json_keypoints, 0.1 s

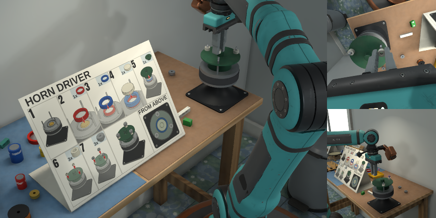R 340 -144 204, -1 0 -100, -16 99 0, 17. Base. Camera -501 712 818, 65 -50 -58, -61 -79 0
{"arm": {"points": [340.3, -143.8, 324.2, 342.6, -162.0, 204.2, 336.7, -125.8, 204.2]}, "base": [0.0, 0.0, 0.000]}

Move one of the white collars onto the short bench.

{"arm": {"points": [373.4, -122.2, 332.7, 374.9, -136.0, 212.7, 370.3, -108.1, 212.8]}, "base": [0.2, 0.2, 0.000]}
